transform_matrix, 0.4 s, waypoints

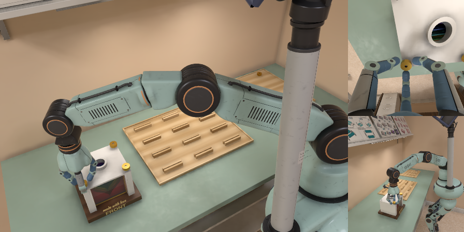R 321 601 159, 0 1 -100, -62 -79 -1, 33, tips 0 -24 147, 21 13 147, -21 12 146. Base. Camera -338 625 876, 69 -37 -62, -49 -87 -4
matrix: 0.788 -0.616 0.005 0.321 -0.616 -0.788 0.011 0.601 -0.003 -0.012 -1.000 0.159; gripper: 0.033; thumb: 0.000 -0.024 0.147; index: 0.021 0.013 0.147; middle: -0.021 0.012 0.146
base: 0.000 0.000 0.000

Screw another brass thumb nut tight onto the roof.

matrix: 0.800 -0.600 0.003 0.321 -0.600 -0.800 0.012 0.601 -0.004 -0.011 -1.000 0.159; gripper: 0.025; thumb: 0.000 -0.019 0.147; index: 0.017 0.010 0.147; middle: -0.018 0.010 0.147
